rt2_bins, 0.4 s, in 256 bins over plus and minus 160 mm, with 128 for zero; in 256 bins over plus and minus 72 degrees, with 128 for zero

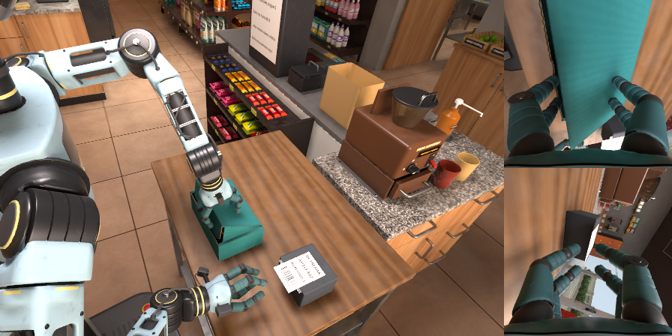R 387 -311 87, 96 -15 -22, 25 20 95, 19, tips 19 -18 131, 19 18 131, -19 18 131, -19 -18 131. L 415 -86 113, 21 -1 -98, 97 -8 22, 72, tips 18 41 131, 19 -47 131, -19 -47 131, -19 40 131. Base. Camera 145 -584 792, 44 60 -66, 84 -54 6

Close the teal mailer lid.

0 136 121 126 140 128 127 210 128 128 128 128 128 128 128 128 128 128 128 128 127 128 127 127 125 128 135 128 125 128 128 132 128 128 132 128 128 124 128 128 128 128
